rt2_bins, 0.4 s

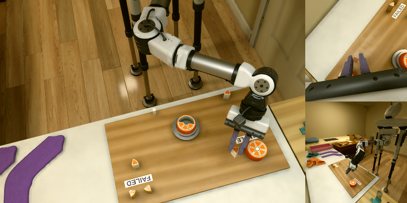R 896 -114 110, 35 -42 -84, -76 -65 1, 19. Camera 1145 -407 963, -50 13 -85, 37 92 -8

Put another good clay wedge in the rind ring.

0 83 109 131 129 129 185 218
